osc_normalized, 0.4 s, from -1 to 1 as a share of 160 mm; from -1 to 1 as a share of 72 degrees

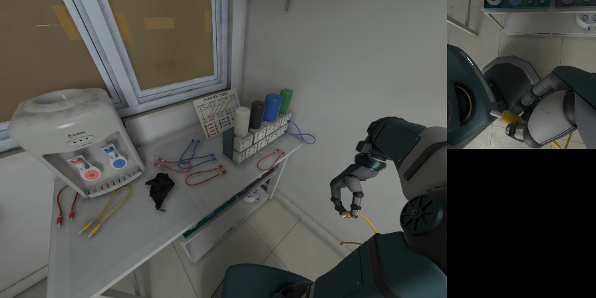R 280 -110 991, -89 -1 -46, 43 35 -83, 8, tips 14 34 124, 21 58 125, 4 57 125. Base. Camera 21 189 1397, 73 15 -66, 20 -98 0

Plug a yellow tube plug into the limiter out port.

[0.000, 0.000, 0.000, 0.000, 0.000, 0.000, 1.00, 0.000, 0.000, 0.000, 0.000, 0.000, 0.000, 0.000, 0.000, 0.000, -0.371, 0.026, -0.113]
